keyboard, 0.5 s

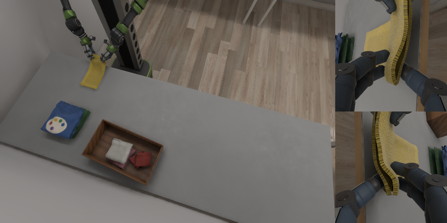R -574 993 805, 31 49 -81, -16 -82 -55, 1, tips 0 -9 147, 12 7 148, -12 10 148. L -483 993 777, -70 49 -52, 16 82 55, 2, tips 0 8 147, 12 -10 148, -12 -12 148. Base. Camera 1835, 1 94 34, 100 -1 0

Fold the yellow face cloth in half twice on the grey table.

R> a2 r38 s8 i3 l1 x1 L> a3 r38 s7 i3 l1 x2
